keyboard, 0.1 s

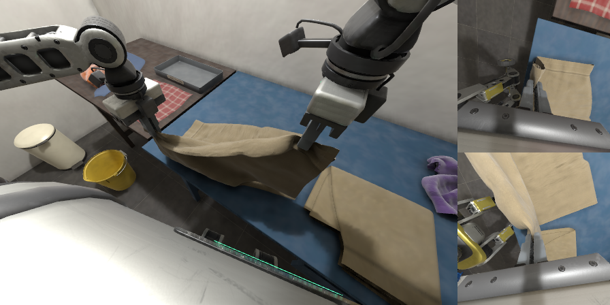R 141 214 177, 0 100 0, 56 0 83, 4. L -206 312 293, 0 100 -1, 56 0 83, 5. Base. Head 20 55. Camera 1248, 0 82 57, 100 0 0

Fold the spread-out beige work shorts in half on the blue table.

R> d2 f1 s1 e1 x4 L> d3 w1 e1 x5
